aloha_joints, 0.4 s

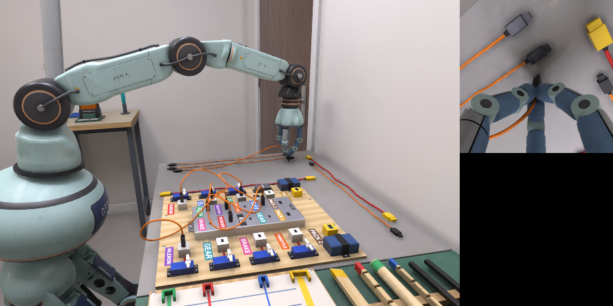R joints -10 61 39 -3 74 76, 654 116 41, -4 -3 -100, 42 -91 1, 1, tips 0 -9 148, 8 4 148, -7 4 147. Torso joints 270. Base. Camera 302 -831 367, 15 94 -31, 98 -17 -4
[-0.179, 1.063, 0.688, -0.049, 1.296, 1.329, 0.01, 0.000, -0.009, 0.148, 0.008, 0.004, 0.148, -0.007, 0.004, 0.147, 0.270, 0.000, 0.000, 0.000]

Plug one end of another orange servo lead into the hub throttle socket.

[-0.185, 1.091, 0.629, -0.067, 1.346, 1.339, 0.00, 0.000, -0.006, 0.143, 0.006, 0.004, 0.144, -0.007, 0.003, 0.147, 0.270, 0.000, 0.000, 0.000]
